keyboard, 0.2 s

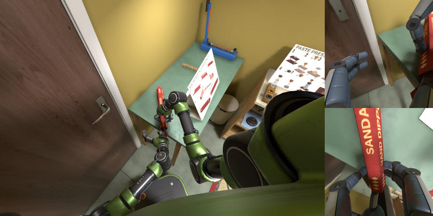R 14 793 420, 2 100 0, 100 -2 9, 36, tips 0 -35 146, 12 17 145, -12 18 148. L -82 805 346, -63 31 71, 78 30 55, 122, tips 0 106 124, 12 -33 147, -12 -33 147. Base. Head -20 57. Camera 1660, 0 84 54, 100 0 0

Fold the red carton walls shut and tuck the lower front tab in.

R> z4 thumb 0 -12 0 index 0 -5 -2 L> x4 thumb 0 -5 4
